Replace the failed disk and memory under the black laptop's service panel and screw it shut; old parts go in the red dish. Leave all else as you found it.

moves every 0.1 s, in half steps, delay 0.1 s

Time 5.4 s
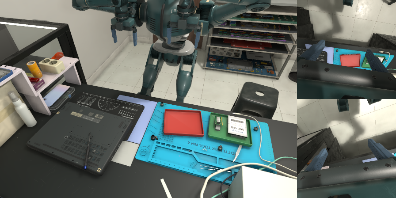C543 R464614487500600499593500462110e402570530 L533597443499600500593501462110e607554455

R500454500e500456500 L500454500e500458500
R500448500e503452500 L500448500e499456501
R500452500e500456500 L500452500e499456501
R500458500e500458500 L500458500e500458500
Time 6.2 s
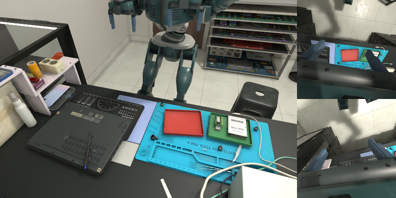C543 R464594487500600499593500462110e403552530 L533578443499600500593501462110e607536455

R500462500e500462500 L500462500e500460500
R500460500e500462500 L500462500e500460500
R500462500e500462500 L500462500e500462500
R500462500e500462500 L500462500e500462500
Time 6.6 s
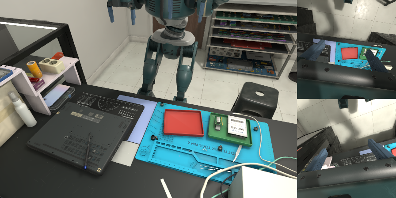C543 R464586487500600499593500462110e402543530 L533570443499600500593501462110e607527455

R500462500e500462500 L500462500e500462500
R500464500e500462500 L500464500e501462499
R500468500e499462499 L500468500e501462499
R500476500e499468499 L500476500e503468497
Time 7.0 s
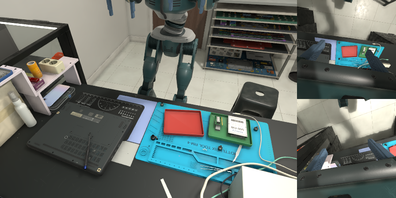C543 R464578487500600499593500462110e402535530 L533562443499600500593501462110e607519455

hold
hold
hold
hold
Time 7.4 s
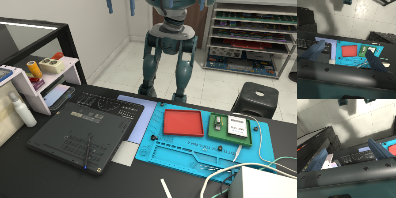C543 R464577487500600499593500462110e402533530 L533561443499600500593501462110e607517454

hold
hold
L499500499
L495502494497504503500
L488506487496508504500
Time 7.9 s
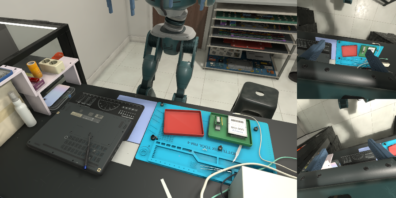C543 R464577487500600499593500462110e402533530 L533561443499600500592501461110e607517454

L480508480493512507500
L472512471490516509500
L465516464487520512500e492504494
L460518458485524513500e491506492
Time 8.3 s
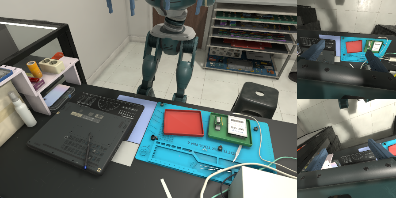C543 R464577487500600499593500462110e402533530 L527563437492599493587504451110e605519453

L453518451481530514500e488510489
L448518445475534514500e487514485
L443518439469540517500e487516485
L437518435465544515500e485520484
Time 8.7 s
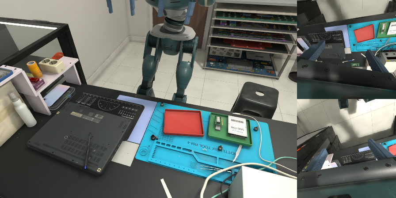C543 R464577487500600499593500462110e402533530 L516567426478595480571502430110e602521450

L433518434461550513500e481522482
L429514435454554512500e481524482
L424512436450558510500e481526482
L421510442443562508500
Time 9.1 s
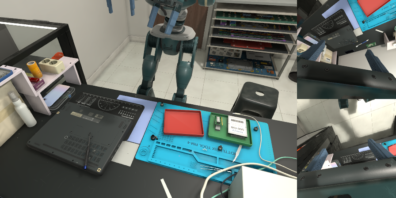C543 R464577487500600499593500462110e402533530 L503570413461585465545484412110e599525447

L418508447437566505500
L419506457432570502500
L417506470428572500500
L416508487421574498500
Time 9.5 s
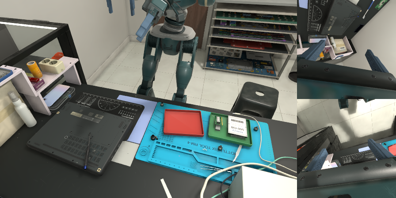C543 R464577487500600499593500462110e402533530 L486572403439565454501443418110e594532443

L416508502414576496500e477546483
L414500518408578499500e475546484
L414480526404572503500
L416460538403566506500
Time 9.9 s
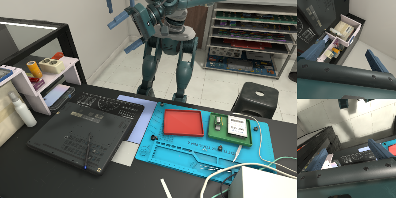C543 R464577487500600499593500462110e402533530 L468573404415538463469408478110e588540439

L421452549406562506500
L430460557410558505500
L439478567412560503500
L450500576412560498500e455514497
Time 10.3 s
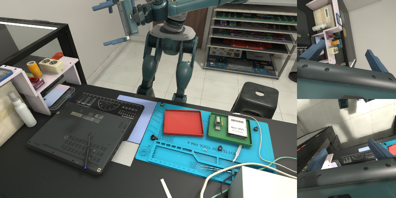C543 R464577487500600499593500462110e402533530 L450564417401515492483424562110e577544438

L463524579415560495500e456514499
L474542576417560491500e455512500
L485558570417560488500e460508503
L495574558422560484500e456508505
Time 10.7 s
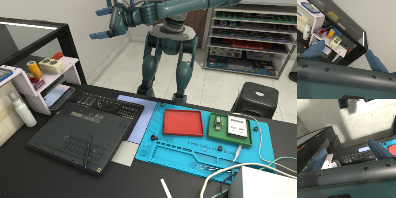C543 R464577487500600499593500462110e402533530 L444572433407526524517475595110e568546438

L506584546426560480500e457510506
L517588531431556476500e460510506
L526590517435554475500e464508508
L532590503439552474500e464510508
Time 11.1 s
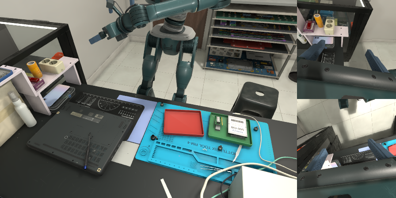C543 R464577487500600499593500462110e402533530 L447589440424553538552513585110e561548439

L537584491445548471500e465506509
L541574482449544470500e471506510
L544566474454540469500e471504510
L543556467456536469500e471504510
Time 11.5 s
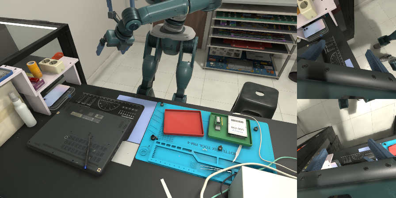C543 R464577487500600499593500462110e402533530 L455606438452581534581527552110e554550440

L542548463462532469500e474508510
L542538463468528470500e475510509
L539528465472524471500e478506509
L536522465475520474500e480504507
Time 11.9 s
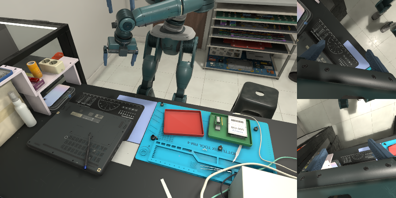C543 R464577487500600499593500462110e402533530 L464615430478596518595517525110e548552442

L532516469477518477500e484504506
L527510473483514481500e487500506
L521506479485510484500e488502505
L517502483488508487500e490504504
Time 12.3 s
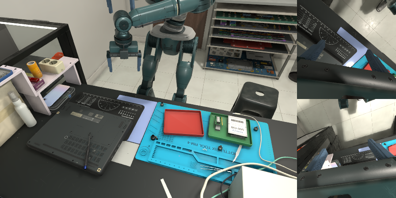C543 R464577487500600499593500462110e402533530 L471618423496600504599503510110e544553444

L512502489492506491500
L507502493496502496500
hold
hold
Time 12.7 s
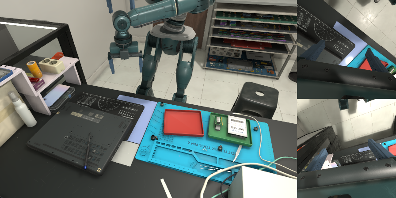C543 R464577487500600499593500462110e402533530 L473618422501600501600499508110e544553444

hold
B503500500
B510499501
B521499502
B532498502
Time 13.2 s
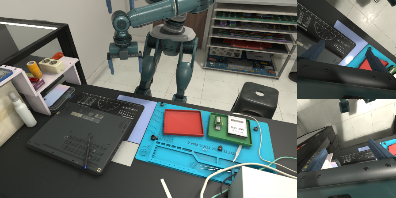C543 R463577485500600499593500462110e402533528 L472618420501600500600499508110e543553443

B543498503
B551497504
B558497504
L499502499 B563497504
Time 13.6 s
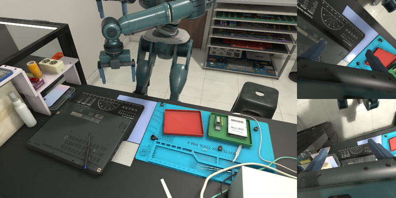C543 R454577464500600499593500463110e392533506 L464618398501600500600499509110e534553422

B567497505
B567496505
B567496505
B564497505
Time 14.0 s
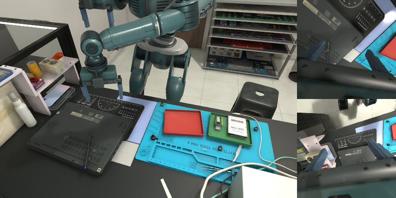C543 R444577440500600499593500464110e383533484 L455619375501600501599499510110e526553402

B560497505
B553497504
B545498503
B536498503
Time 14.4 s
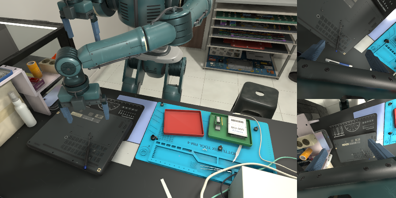C543 R435577416500600499594500466110e373533459 L447619351501600501599499512110e517553379

B526498502
B515499501
hold
hold
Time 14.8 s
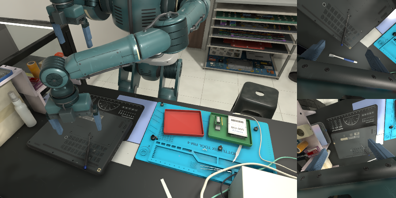C543 R431577407500600500594500466110e368533447 L443619342501600501599499512110e513553368

hold
hold
hold
hold
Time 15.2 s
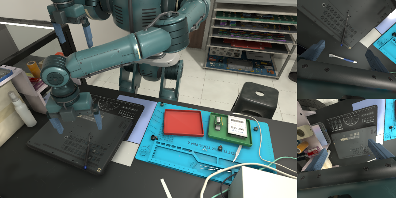C543 R432577407500600499594500466110e368533447 L444619342501600501599499512110e513553368

hold
R500502492502514496460 L499514501500500500460
R500506482503530492460 L499532501500500500460
R499512466506552489460 L496556501500502500460
R498514453509572484460 L494572503500502500460
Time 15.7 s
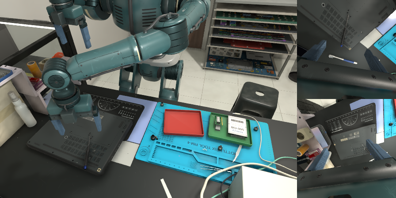C543 R432578405504600501588497452092e368535446 L444623342501600501599499512096e512556368

R499516448514584482460e500510492 L496582504500502500460
R499516445518590481460e502508490 L496580501500500500460
R499516442521590481460e503506489 L496562501500500500460
R499516442525590483467 L497542503500502500464
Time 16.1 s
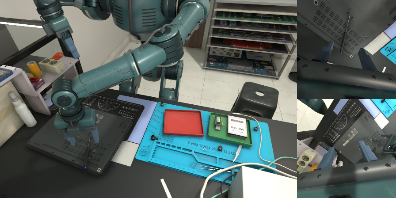C543 R432581393519598505543496410056e369537444 L442640343501600501599499511060e509566370

R499516442531590483500 L499520501
R499516442534588484500 L500506500
R498516443536586486500
R498516443539584487500e516504473
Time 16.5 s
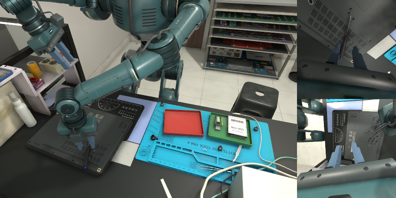C543 R431585381536593510479518404028e371539438 L442643343501600501599499510028e508567371

R498514443545582487500
R498514443547582487500
R499516445549576489500
R499514448546568491500
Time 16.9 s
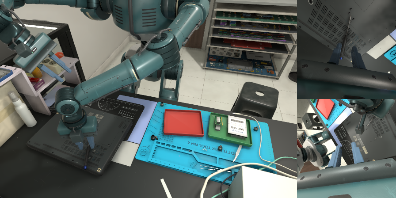C543 R431588370550586513438546436028e374541433 L442643343501600501599499510028e508567371

R499508460537550494500
R499506474526534496500
R499504490513516499500
hold
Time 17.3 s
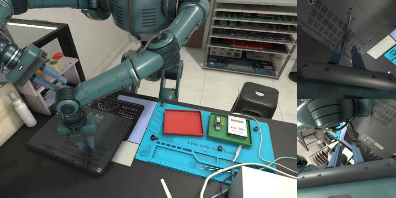C543 R430590361560579514423562481028e379544427 L442643343501600501599499510028e508567371

R500498500
hold
L500502500
L497508500
